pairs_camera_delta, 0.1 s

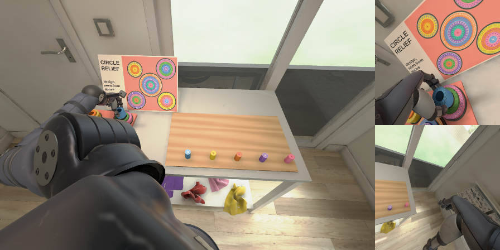R 405 49 294, 0 62 79, 76 -52 40, 96, tips 15 -12 123, 21 106 124, 4 106 125, -13 107 122, -28 104 102. L -352 -76 837, 2 62 78, 12 78 -62, 42, tips 16 -17 124, 25 -74 125, 6 -74 125, -10 -43 56, -22 -42 51. Base. Head 49 52. Camera 711, 0 -62 -79

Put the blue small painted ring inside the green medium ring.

R: position x=+0 y=+0 z=+0 | L: position x=+0 y=+2 z=+3 rotation rx=+0.0 ry=-0.8 rz=+0.6 grip=-15 thumb thumb_x=+2 thumb_y=-21 thumb_z=-4 index index_x=-1 index_y=+10 index_z=-2 middle middle_x=+0 middle_y=+10 middle_z=-2 ring ring_x=+0 ring_y=+1 ring_z=+0 little little_x=+0 little_y=+0 little_z=+0 | base forward=+0 left=+0 turn_left=+0.0
